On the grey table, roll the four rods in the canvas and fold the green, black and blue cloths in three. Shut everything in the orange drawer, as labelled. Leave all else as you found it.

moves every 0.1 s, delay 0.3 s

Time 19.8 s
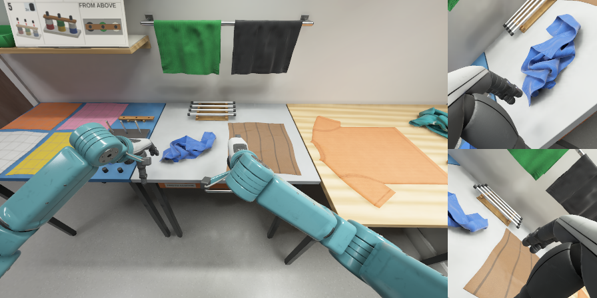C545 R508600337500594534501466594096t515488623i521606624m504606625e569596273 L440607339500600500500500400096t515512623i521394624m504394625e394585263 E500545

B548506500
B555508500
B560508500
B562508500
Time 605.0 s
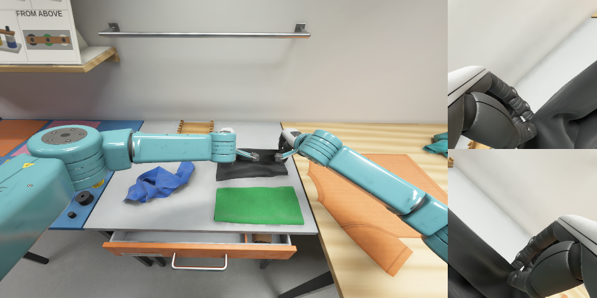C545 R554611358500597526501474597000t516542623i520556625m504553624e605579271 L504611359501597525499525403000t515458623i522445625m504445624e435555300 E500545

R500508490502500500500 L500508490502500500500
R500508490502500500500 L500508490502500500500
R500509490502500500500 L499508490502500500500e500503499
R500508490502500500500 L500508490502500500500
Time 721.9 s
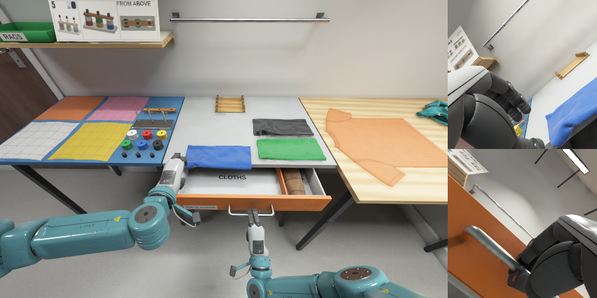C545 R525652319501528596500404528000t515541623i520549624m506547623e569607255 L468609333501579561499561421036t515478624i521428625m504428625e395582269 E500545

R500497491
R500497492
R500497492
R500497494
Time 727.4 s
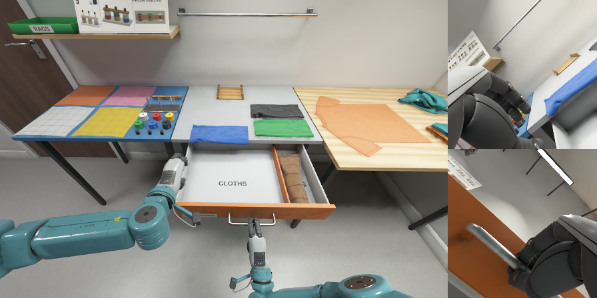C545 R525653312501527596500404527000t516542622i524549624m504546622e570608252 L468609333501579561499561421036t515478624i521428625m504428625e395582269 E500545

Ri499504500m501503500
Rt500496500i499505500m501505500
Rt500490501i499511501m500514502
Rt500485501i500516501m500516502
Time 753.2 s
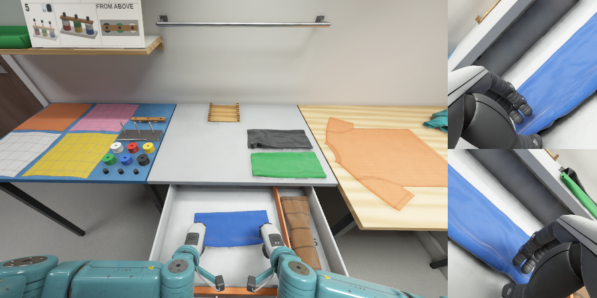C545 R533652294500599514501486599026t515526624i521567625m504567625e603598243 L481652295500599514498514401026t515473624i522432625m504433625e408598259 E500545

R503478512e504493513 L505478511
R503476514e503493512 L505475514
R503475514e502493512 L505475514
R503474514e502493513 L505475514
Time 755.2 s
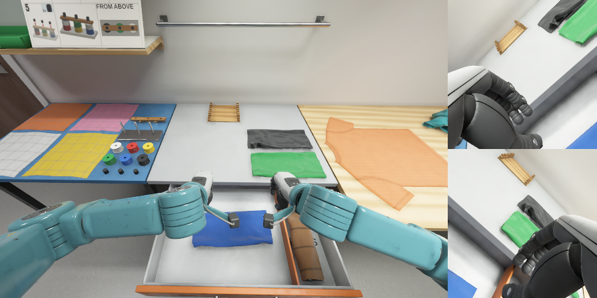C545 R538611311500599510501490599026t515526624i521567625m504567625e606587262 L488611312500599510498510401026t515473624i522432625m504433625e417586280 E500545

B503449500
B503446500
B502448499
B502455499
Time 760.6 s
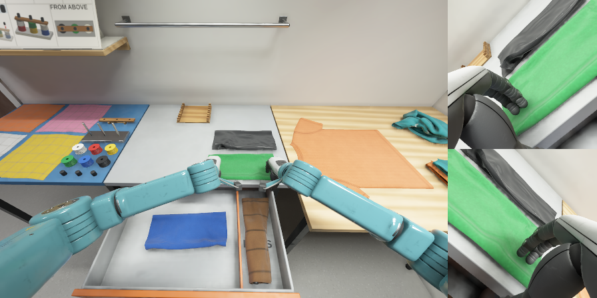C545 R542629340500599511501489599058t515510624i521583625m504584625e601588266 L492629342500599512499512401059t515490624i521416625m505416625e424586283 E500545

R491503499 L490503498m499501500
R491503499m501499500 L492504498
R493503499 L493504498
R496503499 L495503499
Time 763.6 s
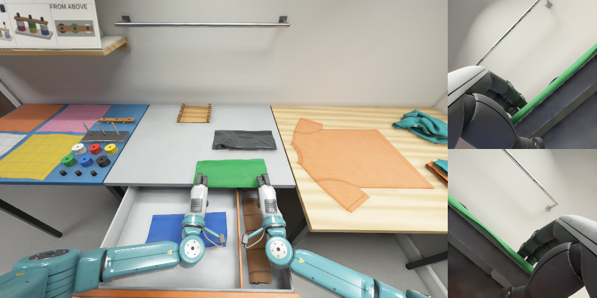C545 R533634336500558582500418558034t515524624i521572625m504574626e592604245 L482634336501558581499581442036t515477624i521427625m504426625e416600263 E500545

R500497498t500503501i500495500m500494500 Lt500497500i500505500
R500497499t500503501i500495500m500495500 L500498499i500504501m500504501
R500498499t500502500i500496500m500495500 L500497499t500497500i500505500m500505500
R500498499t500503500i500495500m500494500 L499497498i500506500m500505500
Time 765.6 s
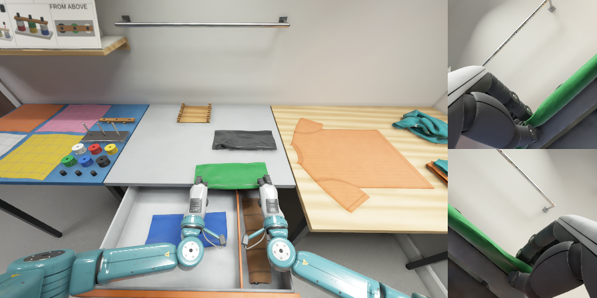C545 R533629333501558582501418558001t516543622i521558624m504559624e594604244 L483629334501557582499582443002t516464625i522449626m504446626e414600262 E500545

Rm501497498
hold
hold
Rm500497499
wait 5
R500498499 L500498499499500500500
R500496498 L500496498
R500495497499499500500 L500495497499500500500
R500494496498499500500 L500494497498500500500
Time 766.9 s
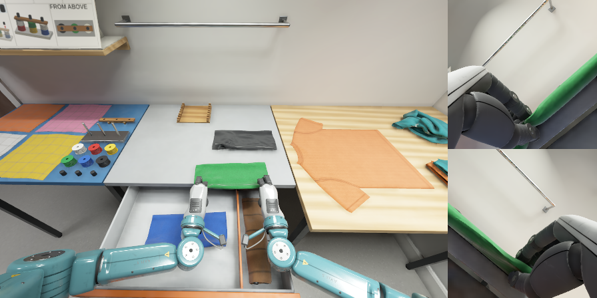C545 R533629333501558582501418558001t516542622i521557624m504558624e594604244 L483629334501557582499582443000t515463625i521448626m504447626e414600262 E500545

R500492496496500500500 L500492496496500500500
R500491496494500500500 L499491496494500500500
R500490496494500500500 L499490496493500500500
R500489495493500500500e506495503 L500489496493500500500
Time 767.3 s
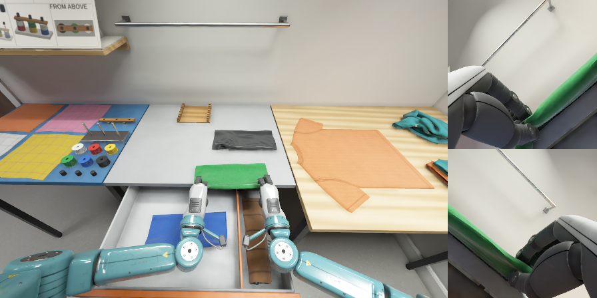C545 R533627332500559581500419559001t516542622i521557624m504558624e595603243 L483627333501559581499581441000t515463625i521448626m504448626e413599262 E500545

R500489495493500500500 L500489495493500500500
R500489495492500500500 L500489495492500500500
R500488496491500500500 L500488495491500500500
R501487496491500500500 L500487495491500500500e497494507
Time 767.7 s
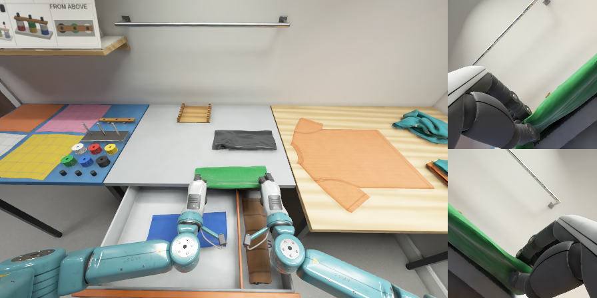C545 R533623330500566575501425566001t516542622i521557624m504558624e597602243 L483623331501567574499574433000t515463625i521448626m504448626e411598262 E500545

R500487495491500500500 L500487495491500500500
R500487495491500500500 L500488495491500500500
R500487495491500500500 L500488495491500500500
R500488494492500500500 L499487495491499500500
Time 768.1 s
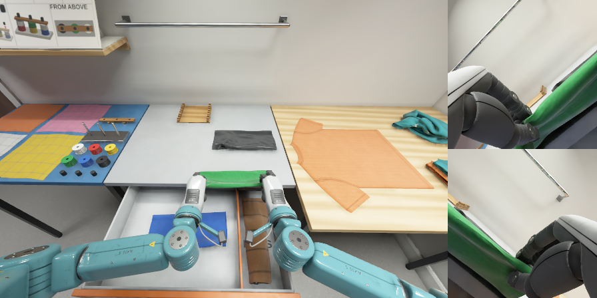C545 R533619328500575566501434575001t516542622i521557624m504558624e599600245 L483619328501576565499565424000t515463625i521448626m504448626e409596264 E500545

R499489494492500500500 L499488494492499500500
R499488494493500500500 L499489493493500500500
R498489493493500500500 L499490493494500500500
R498491492494501500500 L498491493494500501500
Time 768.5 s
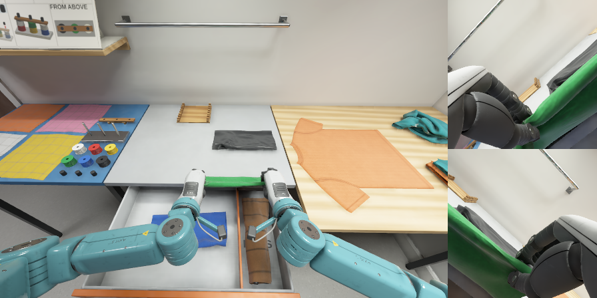C545 R533614325500583555500445583001t516542622i521557624m504558624e599599248 L482614325501584555500555416000t515463625i521448626m504449626e409595266 E500545

R496492493495501500500 L496492493495500501500
R494494493496500500500 L494494493496500500500
R492497493497500500500e493501507 L492496494497500500500
R491499494497500500500 L490498494497500500500
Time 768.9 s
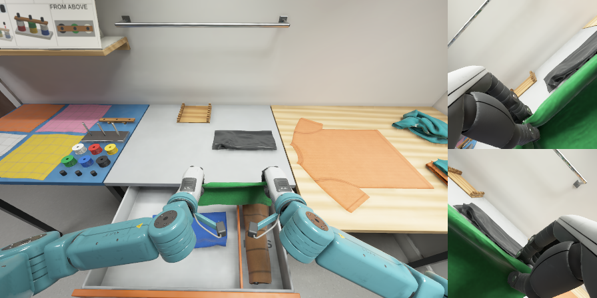C545 R532609321500589546501454589001t516542622i521557624m504558624e598599251 L482609322500589546499546411000t515463625i521448626m504449626e410594268 E500545

R489500496 L488500495e487495497
R487501496 L487502496499500500500e486494496
R485503498499500500500 L486503498
R484504500 L484504499
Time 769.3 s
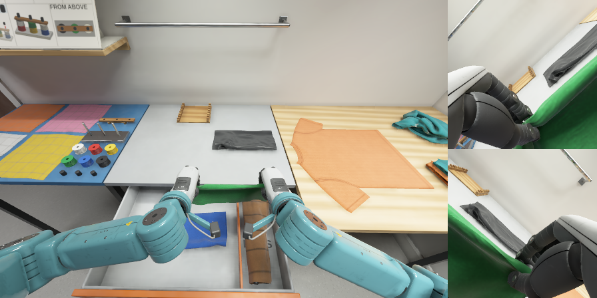C545 R529608318500591542501458591000t516542622i521557624m504558624e594600254 L478608319500591542499542409000t515463625i521448626m504449626e407593267 E500545

R484505500 L483505501
R483505500 L483505501
R483504501 L483505500
R483505501 L483505500
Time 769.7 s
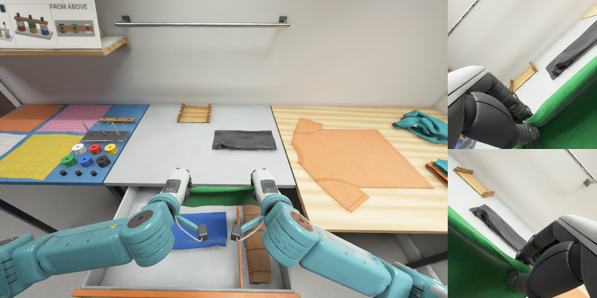C545 R523609317500591541501459591000t516542622i521557624m504558624e588602255 L472609318500591541499541409000t515463625i521448626m504449626e400590265 E500545

R483505500 L483506501
R484505500 L483506501
R484506501 L484506501
R485507501e489501504 L485506501
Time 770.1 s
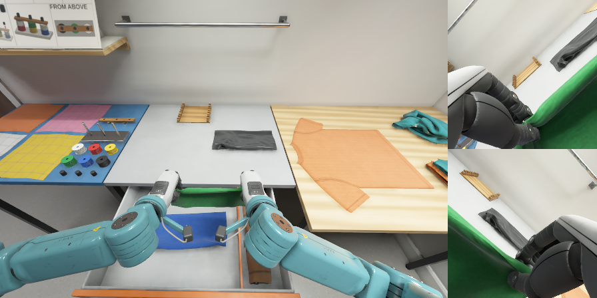C545 R515611318500591541501459591000t516542622i521557624m504558624e581605256 L465611318500591541499541409000t515463625i521448626m504449626e393587260 E500545

R486507501 L486507501
R487507502 L486508502e488489494
R487508502 L486509502
R487509501 L487508502
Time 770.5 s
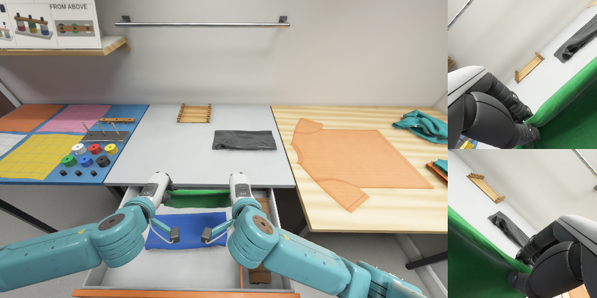C545 R508614318500591541501459591000t516542622i521557624m504558624e575606257 L458614319500591541499541409000t515463625i521448626m504449626e387584256 E500545

R488509501 L488508501
R488508502 L488508502
R489509502 L489509502
R490509501 L490509501
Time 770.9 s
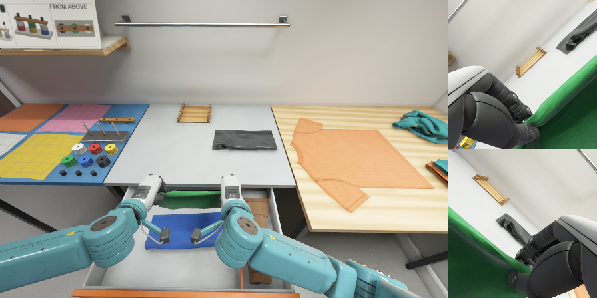C545 R503617319500591541501459591000t516542622i521557624m504558624e570606258 L452617319500591541499541409000t515463625i521448626m504449626e382580252 E500545

R492508501 L492508501
R494508501 L493508501
R495508501 L494509501
R495508501 L495508501
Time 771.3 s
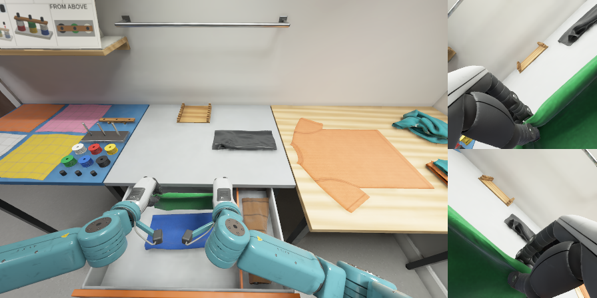C545 R498621319500591541501459591000t516542622i521557624m504558624e566607257 L447621320500591541499541409000t515463625i521448626m504449626e379577249 E500545

R497505500 L497504500
hold
L500500500
hold
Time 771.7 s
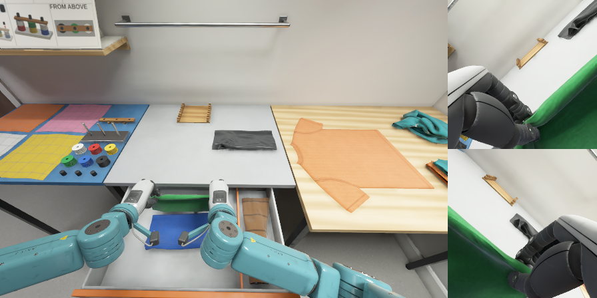C545 R495624320500591541501459591000t516542622i521557624m504558624e564607257 L445624320500591541499541409000t515463625i521448626m504449626e379577248 E500545

hold
hold
hold
hold
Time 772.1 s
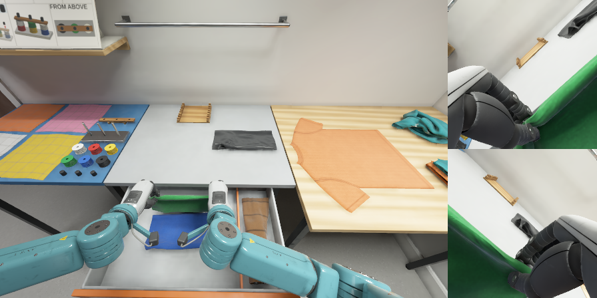C545 R495625320500591541501459591000t516542622i521557624m504558624e564607257 L445625320500591541499541409000t515463625i521448626m504449626e378577248 E500545

R500503500 L500503500
R500506500 L500507499
R500508499 L500508499
R500508498 L500507498
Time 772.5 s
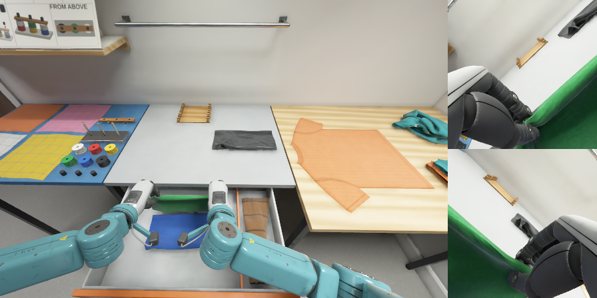C545 R495625320500591541501459591000t516542622i521557624m504558624e564607257 L445625321500591541499541409000t515463625i521448626m504449626e378577248 E500545

R500507497e502500500 L500507497499500500500
R500507496 L500507496
R500507495499500499500 L500507494498500500500
R500507493498500500500 L499507492
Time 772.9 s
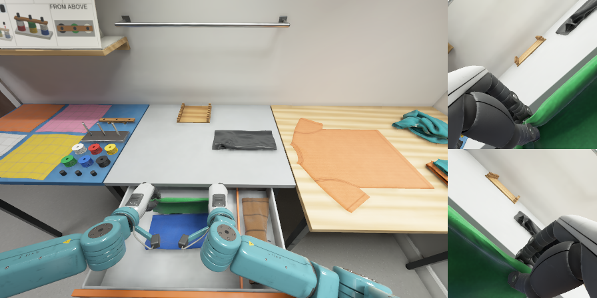C545 R495628319500591541501459591000t516542622i521557624m504558624e564608255 L445628320500591541499541409000t515463625i521448626m504449626e379578247 E500545

R500506492498500500500 L499507492498500500500
R500507491498500500500 L500507492498500500500
R500508492498500500500 L500507492498500500500
R500508492498500500500 L500508491498500500500
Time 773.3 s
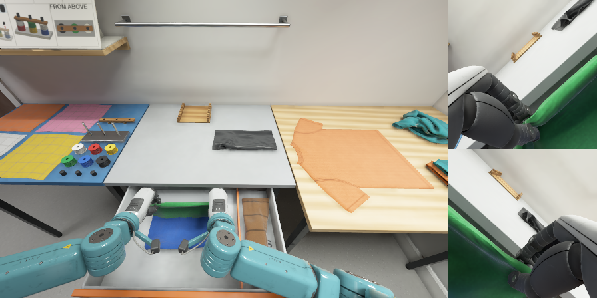C545 R495631317500592539501461592000t516542622i521557624m504558624e564608254 L445631317500592538499538408000t515463625i521448626m504449626e379579246 E500545

R500509492498500500500 L500509491498500500500
R500509491498500500500 L500509492498500500500
R500509491498500500500 L500510492498500500500
R500509491498500500500 L500510491498500500500
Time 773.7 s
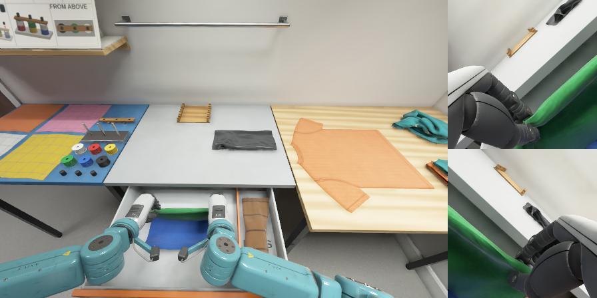C545 R495634313500593536501464593000t516542622i521557624m504558624e565609252 L445634313500593536499536407000t515463625i521448626m504449626e379579244 E500545

R500510492498500500500 L500509491498500500500e500499499
R500510492498500500500 L500509492498500500500e500499500
R500509492498500500500 L499509493
R500509492498500500500 L500509492498500500500
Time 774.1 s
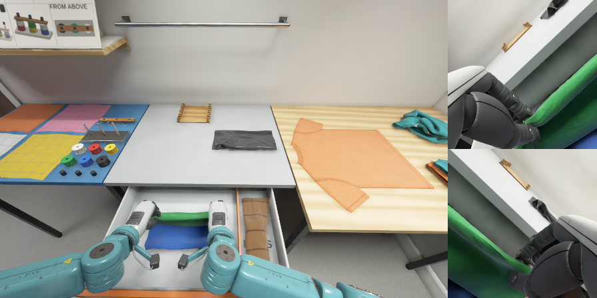C545 R495638309500594534501466594000t516542622i521557624m504558624e565610249 L445639309501594533499533406000t515463625i521448626m504449626e379580243 E500545

R500508492498500500500 L500509492498500500500
R500508492498500500500 L500509492498500500500
R500509493498500500500e501501499 L500508492498500500500
R500509493498500500500 L500508493498500500500
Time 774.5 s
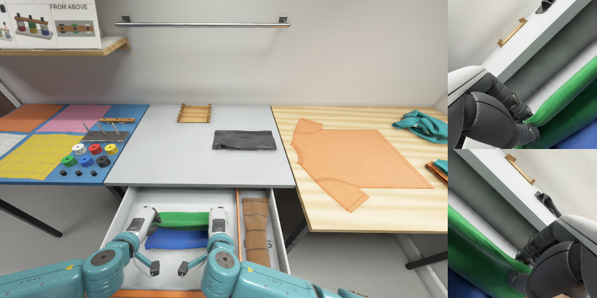C545 R495643305500595531501469595000t516542622i521557624m504558624e565611247 L445643306500595531499531405000t515463625i521449626m504449626e379581242 E500545

R501507493 L500507493498500500500
R500506493499500500500 L500506493
R500506495499500500500 L500506494499500500500
R500506496499500500500 L499506495
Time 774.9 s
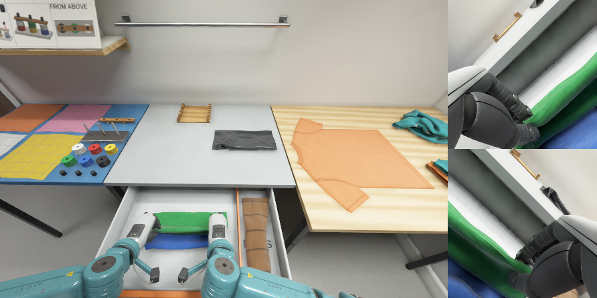C545 R495646302500596528501472596000t516542622i521557624m504558624e566611246 L444646303501596528499528404000t515463625i521449626m504449626e379581241 E500545

R500505495499500500500 L499505496499500500500
R500504495 L500505496
R500505496499500500500 L500505495499500500500
R500505496 L500504495
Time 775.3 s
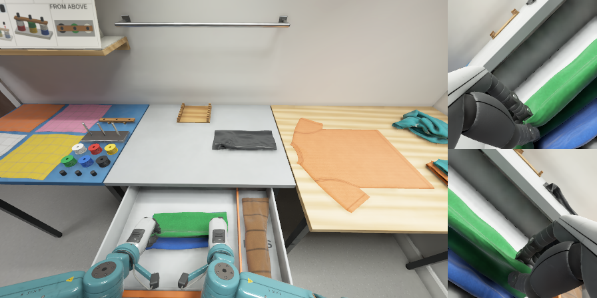C545 R495649300500596527501473596000t516542622i521557624m504558624e566612244 L444649300501596527499527404000t515463625i521449626m504449626e379582240 E500545

hold
L500501499
hold
hold
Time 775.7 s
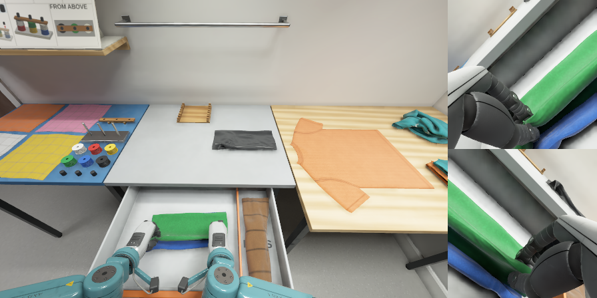C545 R495651298500597526501474597000t516542622i521557624m504558624e566612243 L444651298501597526499526403000t515463625i521449626m504449626e380582239 E500545

hold
hold
hold
L499499501
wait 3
R501500499499500500500t501508497i500493498m500498499 L500501499499500501500t501480493i499512495
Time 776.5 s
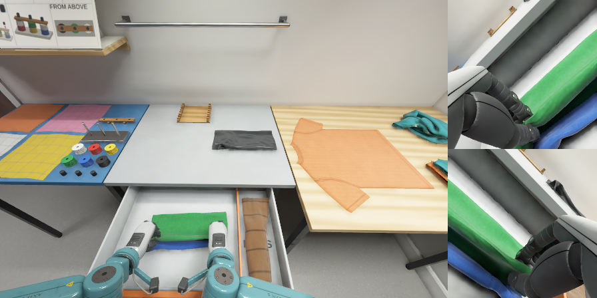C545 R495651298500597526501474597000t516542622i521557624m504558624e566612242 L444651298501597526499526403000t515463625i521449626m504449626e380582239 E500545

R501500498498500500500t500502499i500497499m500500499 L500501497498500501500t501488495i499505497m500501498
R500501497497500500500t499494502i500503501m500503501 L500501497497500500500t500498498i499496499m500494499
R500501497t499490502i500505501m500504501 L500501497t499498499i499498500m500497500
R500500498498500500500t499484502i500512501m500509501 L500501497498500500500t499504500i500492500m500493501
R500500498497500500500t500485501i500512501m500510501 L500500497497500500500t499512500i500487499m500488500
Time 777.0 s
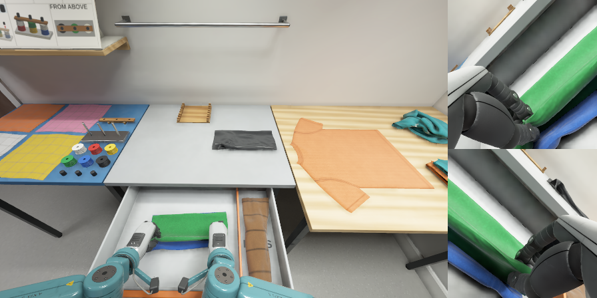C545 R495651297500597524501476597001t516541622i521557624m504558624e566612242 L444651297500597524499524403000t516463625i522448626m504448625e380582239 E500545

R500500498497500500500t500491500i500508500 L500500498497500500500t500518500i500483499m500485500
R500500498497500500500m500504500 L500500497497500500500t500512500i500489500
R500500498497500500500 L500500497497500500500t500505500m500495500
R500500498497500500500 L500500497497500500500
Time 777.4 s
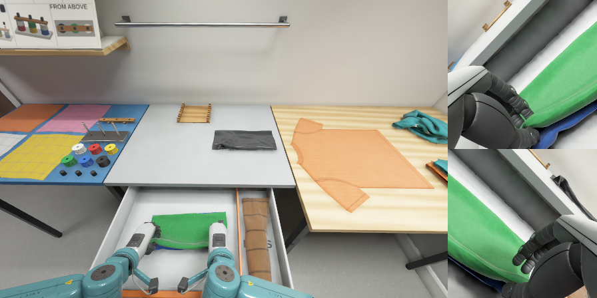C545 R495651296500598520501480598028t515525624i521569626m504568625e566612242 L444651296500598520499520402017t515469624i521437625m504437625e379582239 E500545

R500500498497500500500 L500500498i500501500
R500499498497500500500 L500500498498500501500
R500499497497500500500 L500500497497500500500
R500500497498500500500 L501500496497500500500
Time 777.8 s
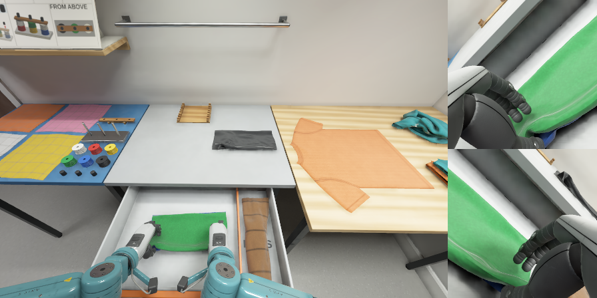C545 R495651295500599516501484599032t515524624i521570625m504570625e566612242 L444651295500599516499516401033t515477624i521429625m504429625e379581239 E500545

R499500496498500500500 L500500496498500500500
R499500496 L500500496498500500500
R500500495499500500500 L500500495
R500499495 L500499495499500500500
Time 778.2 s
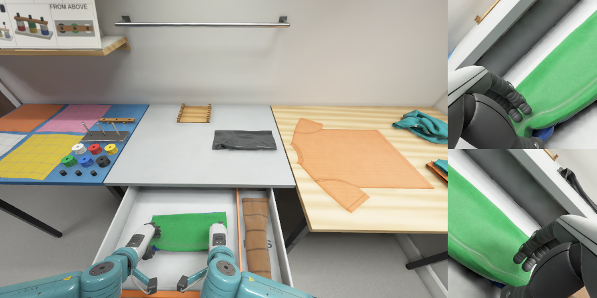C545 R495651294500599512501488599032t515523624i521570625m504570625e565612242 L444651293500599512499512401033t515477624i521430625m504429625e379581240 E500545

R500497496499500500500 L500497495
R500494497e500499503 L500494496
R501490499 L501490499
R502487502 L502487502
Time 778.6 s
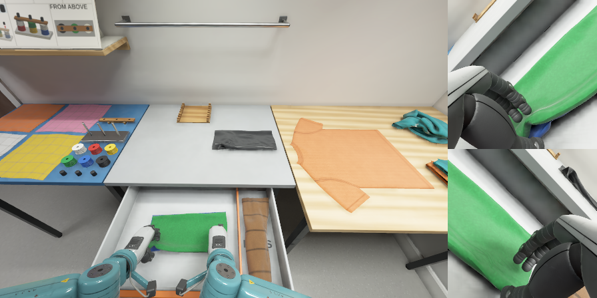C545 R495650292500599511501489599032t515523624i521570625m504570625e565612241 L444651291500599511499511401033t515477624i521430625m504429625e378581239 E500545

R503485506501501500500 L503484507
R504482509502500500500 L504482511502500500500e500496510
R506480512502500500500 L506480514
R507479515502500499500 L507479516502500500500
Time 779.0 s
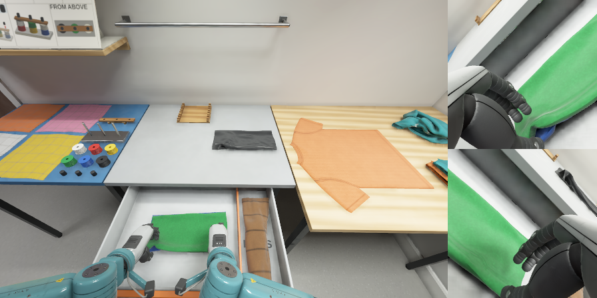C545 R495646292500599511501489599032t515523624i521570625m504570625e565612242 L445646291500599510499510401033t515477624i521430625m504429625e378579239 E500545

R507478516502500500500 L507478517502500500500
R507477516503500500500 L507477518503500500500
R507478517e502495515 L508477517503500500500
R506480515502500500500e502495515 L507479516
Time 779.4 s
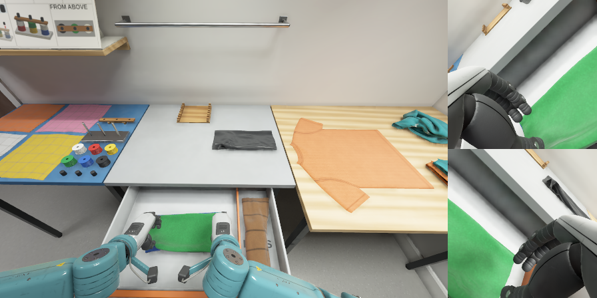C545 R498637297500599514501486599032t515523624i521570625m504570625e566611245 L447637297500599513499513401033t515477624i521430625m504429625e378579244 E500545

R504487510 L504487510501500500500
hold
hold
hold
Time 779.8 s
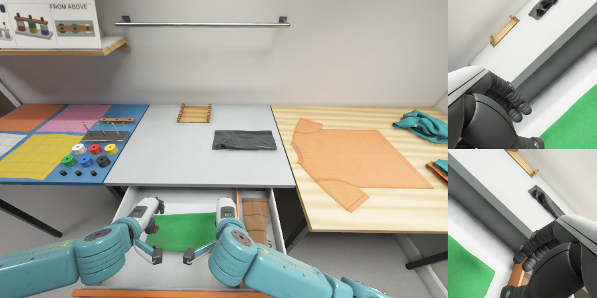C545 R501628304500599517501483599032t515523624i521570625m504570625e567609251 L450628305500599517499517401033t515477624i521430625m504429625e380579249 E500545

R508492509501500500500 L508492510501500500500
R517483518 L516483519
R520479523502500500500 L520479522502500500500
R520479522 L519480522
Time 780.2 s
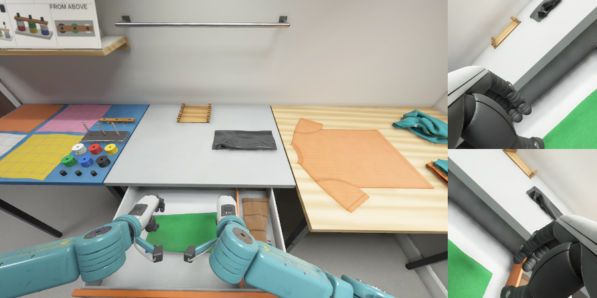C545 R501627305500599517501483599032t515523624i521570625m504570625e567609252 L451627305500599517499517401033t515477624i521430625m504429625e380579249 E500545

R519480522502500499500 L519481522502501500500
R520482524 L520482524e519501526
R521485526502501500500 L521485525502500500500
R522489526e517490511 L521489527
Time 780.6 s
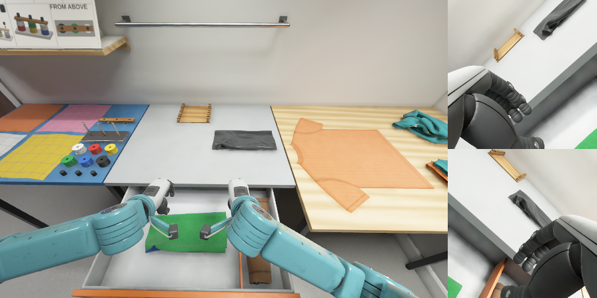C545 R510618314500598520501480598032t515523624i521570625m504570625e572607256 L459619315500598519499519402033t515477624i521430625m504429625e387582258 E500545

R524494528502500500500 L522493528502500500500
R525496530502500500500 L523496530
R525498531502500500500 L523498531502500500500
R524498531502500500500 L523498531503500499500
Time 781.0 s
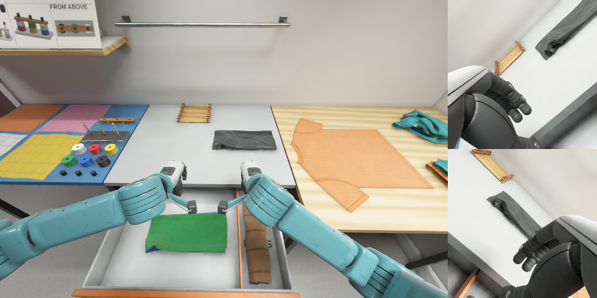C545 R519613325501598522501478598032t515523624i521570625m504570625e577603262 L468613326500598522499522402033t515477624i521430625m504429625e397583269 E500545

R524499531502500500500 L523498531e524497518
R523499530502500500500 L521499530502500500500
R520500530502500500500 L519501529502500500500
R518501529503500500500 L517502528503500500500
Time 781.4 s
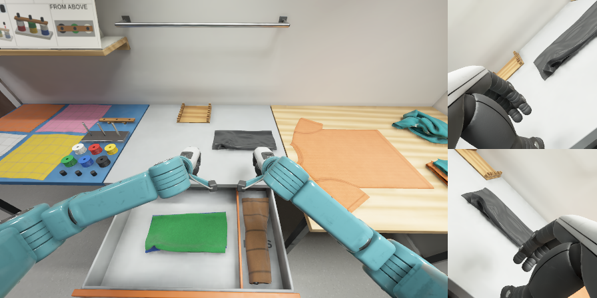C545 R529612339501597524501476597032t515523624i521570625m504570625e584599264 L478612340500597524499524403033t515477624i521430625m504429625e408584277 E500545

R516503527 L513503527
R514504526502500500500e505492507 L511504526502500500500
R513505526502500500500 L510504526503500499500
R513504526503500500500 L510504526
